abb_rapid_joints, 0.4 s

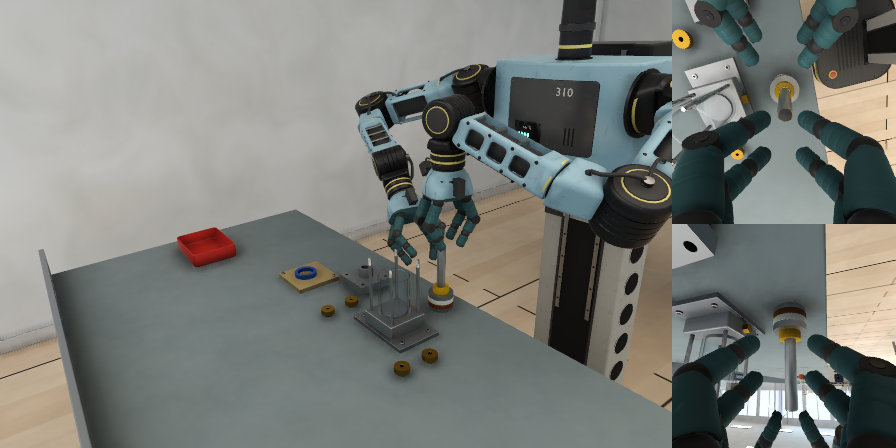R joints 60 67 -84 129 -99 34 72, 396 -67 91, 22 71 -67, -96 29 0, 39, tips 18 -28 131, 19 28 131, -19 28 131, -19 -28 131. L joints 66 16 -63 103 -110 113 -118, 412 14 155, 0 0 -100, -96 27 0, 22, tips 19 19 131, 19 -19 131, -19 -20 131, -19 19 131. Torso joints 716. Base. Camera 1025 622 530, -49 -79 -37, -83 55 -6
T_ROB_R: MoveAbsJ [60.3,66.8,-84.1,128.7,-99.4,33.8,72.0], vmax, fine, tool0;
T_ROB_R: g_MoveTo 39.3;
T_ROB_R: Set_thumb [18.4,-27.8,131.2];
T_ROB_R: Set_index [18.6,27.7,131.3];
T_ROB_R: Set_middle [-18.6,27.8,131.1];
T_ROB_R: Set_ring [-18.6,-27.6,130.9];
T_ROB_L: MoveAbsJ [66.1,15.9,-63.3,102.8,-109.6,112.8,-118.0], vmax, fine, tool0;
T_ROB_L: g_MoveTo 21.9;
T_ROB_L: Set_thumb [18.9,19.1,131.2];
T_ROB_L: Set_index [18.6,-19.0,131.2];
T_ROB_L: Set_middle [-18.6,-19.6,131.1];
T_ROB_L: Set_ring [-18.6,19.0,131.1];
Set_torso [715.5];
Set_base [0.0,0.0,0.0];

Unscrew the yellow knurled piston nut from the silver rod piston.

T_ROB_R: MoveAbsJ [49.3,56.8,-81.2,135.0,-149.3,43.2,124.6], vmax, fine, tool0;
T_ROB_R: g_MoveTo 40.0;
T_ROB_R: Set_thumb [18.4,-28.1,131.2];
T_ROB_R: Set_index [18.6,28.3,131.4];
T_ROB_R: Set_middle [-18.6,28.5,131.2];
T_ROB_R: Set_ring [-18.6,-27.8,131.6];
T_ROB_L: MoveAbsJ [66.1,15.9,-63.3,102.9,-109.6,112.7,-118.0], vmax, fine, tool0;
T_ROB_L: g_MoveTo 22.1;
T_ROB_L: Set_thumb [18.9,19.3,131.3];
T_ROB_L: Set_index [18.6,-19.1,131.2];
T_ROB_L: Set_middle [-18.6,-19.7,131.5];
T_ROB_L: Set_ring [-18.6,19.4,131.2];
Set_base [-0.1,-0.2,0.0];
